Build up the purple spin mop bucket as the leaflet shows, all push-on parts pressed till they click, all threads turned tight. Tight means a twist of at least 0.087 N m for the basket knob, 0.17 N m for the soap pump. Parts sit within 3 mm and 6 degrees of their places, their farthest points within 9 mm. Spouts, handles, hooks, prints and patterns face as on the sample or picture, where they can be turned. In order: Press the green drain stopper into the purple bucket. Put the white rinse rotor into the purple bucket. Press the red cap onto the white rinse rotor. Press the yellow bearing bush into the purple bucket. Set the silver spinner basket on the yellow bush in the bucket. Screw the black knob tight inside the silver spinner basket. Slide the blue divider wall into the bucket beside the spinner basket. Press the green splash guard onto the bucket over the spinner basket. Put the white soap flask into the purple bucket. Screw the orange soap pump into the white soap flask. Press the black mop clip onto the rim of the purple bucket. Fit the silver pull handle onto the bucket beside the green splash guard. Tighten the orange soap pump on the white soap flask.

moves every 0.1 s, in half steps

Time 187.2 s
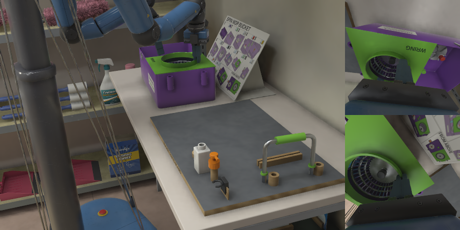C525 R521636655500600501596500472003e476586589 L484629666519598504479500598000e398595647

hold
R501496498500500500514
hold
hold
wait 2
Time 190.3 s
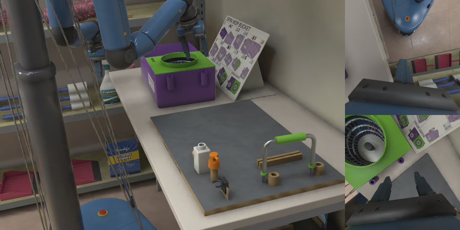C525 R521620624521596519596483479062e457595561 L405668708505598483401506510000e392595640

L420574492498466504500
L421574486500466504500
L423574480502466505500
L423574476505466504500
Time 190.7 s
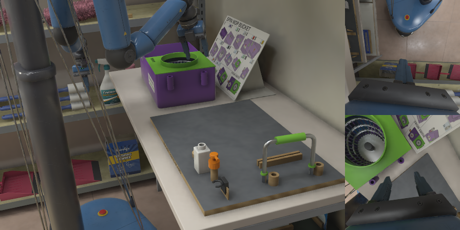C525 R521620624521596519596483479062e457595561 L388685705507598484401504483000e394595641

L425574472506466505500
L428574465509466509500
L430570461511466509500
L436564457513468510500
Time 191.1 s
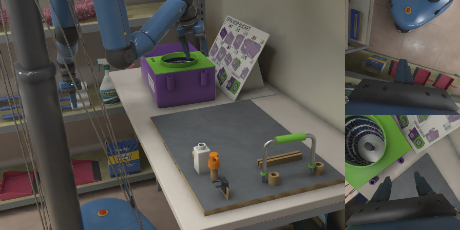C525 R521620624521596519596483479062e457595561 L372701697506599492409502458000e394595643

L442556458512470512500
L460540466508478510500
L476524480507486508500
L489512491
